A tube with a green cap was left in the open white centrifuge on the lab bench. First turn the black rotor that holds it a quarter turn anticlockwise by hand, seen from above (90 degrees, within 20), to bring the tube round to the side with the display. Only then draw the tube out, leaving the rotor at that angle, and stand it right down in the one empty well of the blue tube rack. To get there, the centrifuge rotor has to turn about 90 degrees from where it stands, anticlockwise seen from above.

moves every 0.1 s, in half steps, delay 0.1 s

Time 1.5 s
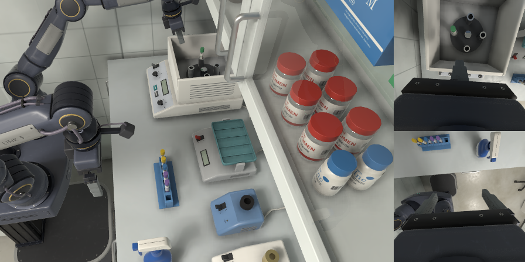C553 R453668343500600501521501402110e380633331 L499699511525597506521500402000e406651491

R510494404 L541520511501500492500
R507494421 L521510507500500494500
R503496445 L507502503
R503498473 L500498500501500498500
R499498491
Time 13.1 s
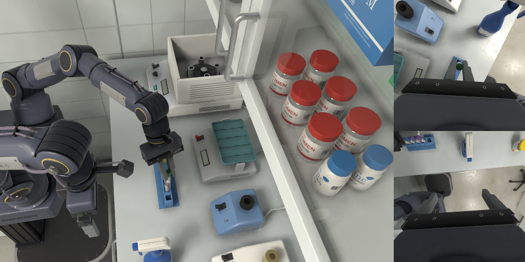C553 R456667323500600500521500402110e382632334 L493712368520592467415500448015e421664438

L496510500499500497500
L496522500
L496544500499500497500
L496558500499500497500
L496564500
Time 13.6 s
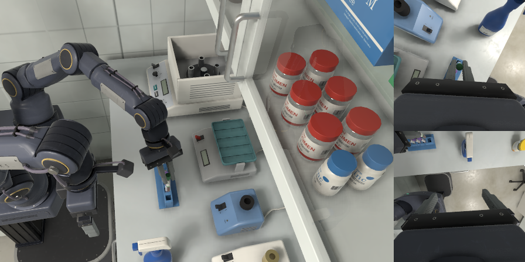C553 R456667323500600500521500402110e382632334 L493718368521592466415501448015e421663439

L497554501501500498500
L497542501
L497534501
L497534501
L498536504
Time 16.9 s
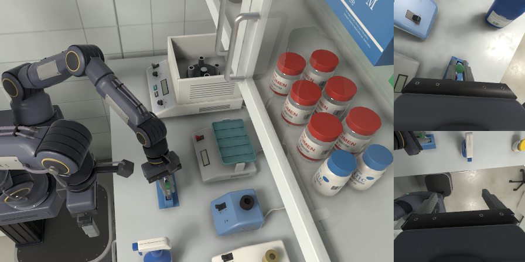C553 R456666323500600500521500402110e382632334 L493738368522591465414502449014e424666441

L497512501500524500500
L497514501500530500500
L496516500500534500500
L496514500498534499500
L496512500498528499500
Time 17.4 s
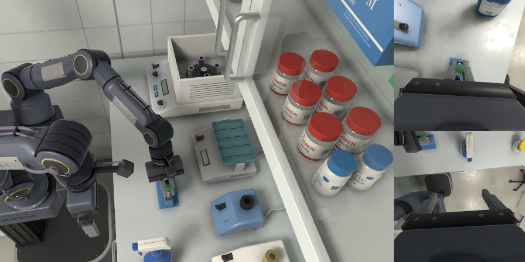C553 R456667323500600500521500402110e382632334 L492741368513591461404502472014e428672443

L497510501501520498500
L496510500500512500500
L497510501500506500500
L497512501
L497510501
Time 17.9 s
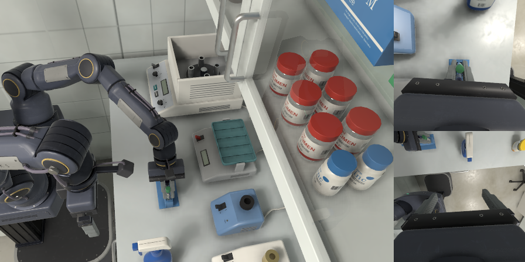C553 R456667323500600500521500402110e382632334 L492745367508591460401502485014e430676444

hold
hold
hold
L497498503500500500514
hold
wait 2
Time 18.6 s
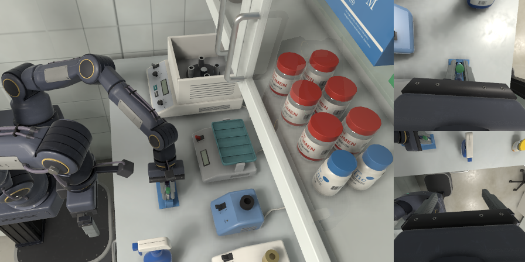C553 R456667323500600500521500402110e382632334 L492746368508591460401502485024e430677444

hold
hold
L497492501
L497480501
L497460501
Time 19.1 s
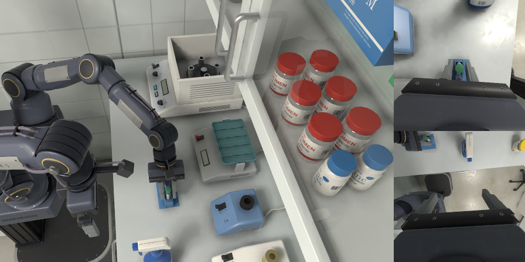C553 R456667323500600500521500402110e382632334 L492745368508591460401502485028e430677444

L497438501
L498416506500500500540
L495402511500500500540
L495402517500500500540
L493410521500500500540
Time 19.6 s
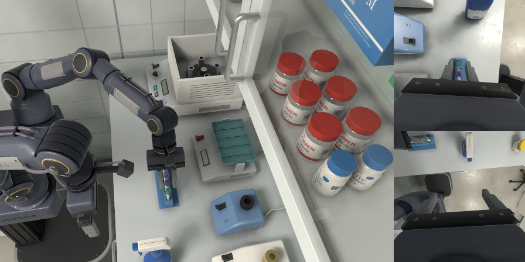C553 R456667323500600500521500402110e382632334 L492726369508591460401502485028e427671443

L492428518500500500538
L495450513
L496472509
hold
hold
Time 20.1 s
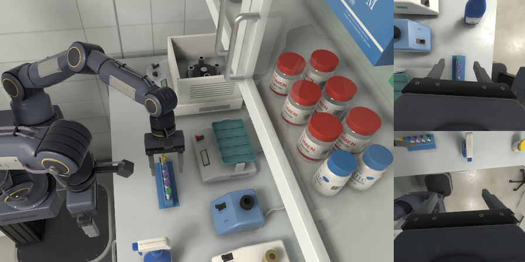C553 R456667323500600500521500402110e382632334 L491712372508591460401502485070e425666444

hold
hold
hold
hold
hold
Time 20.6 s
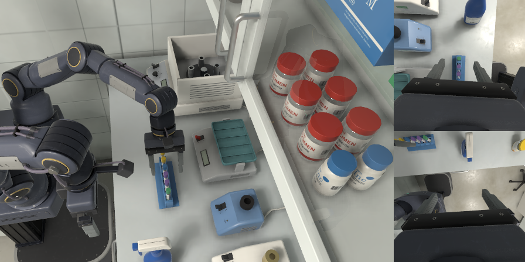C553 R456667323500600500521500402110e382632334 L491712372508591460401502485070e425666444

hold
hold
hold
hold
hold
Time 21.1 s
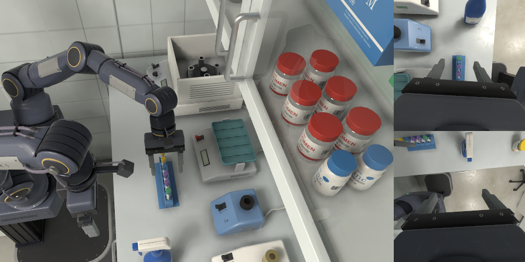C553 R456667323500600500521500402110e382632334 L491712372508591460401502485070e425666444

done
